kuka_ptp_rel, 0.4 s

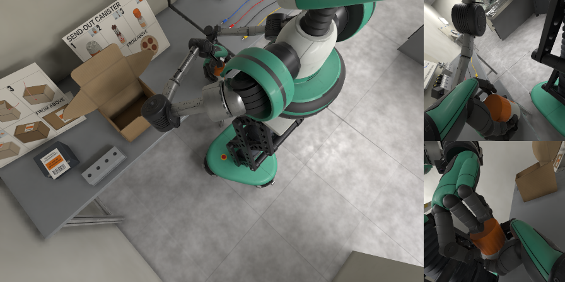R joints 37 7 -48 45 100 -102 -41, 295 6 929, -92 7 -38, 6 100 3, 49, tips 14 13 124, 20 76 125, 4 78 125, -13 80 122, -28 74 109. L joints 54 45 -81 117 79 -54 -31, 302 4 985, -1 0 -100, 10 99 0, 68, tips 15 -5 124, 23 -89 125, 7 -88 125, -10 -41 66, -22 -39 59. Torso joints 420. Base. Camera -124 526 1846, 21 -25 -94, -72 -69 2

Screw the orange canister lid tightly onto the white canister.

R: PTP_REL {A1 -0.08, A2 0.06, A3 -0.01, A4 0.23, A5 -0.01, A6 0.07, A7 0.12}
R: GRIP(33.7)
L: PTP_REL {A1 -0.46, A2 0.72, A3 0.14, A4 0.84, A5 -1.53, A6 0.85, A7 2.67}
L: GRIP(68.1)
